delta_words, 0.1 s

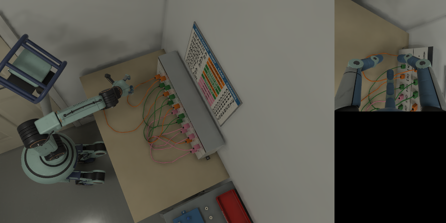R -113 1292 650, 26 70 66, 93 -36 2, 38, tips 0 -27 147, 23 13 146, -24 14 147. Base. Camera 1478, 8 93 35, 100 -8 0

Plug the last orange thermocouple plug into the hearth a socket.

R left 30 down 6 near 22 tipnear 1 ccw 10 tipleft 1 close 1t500500500i500500500m500500500 B500500500
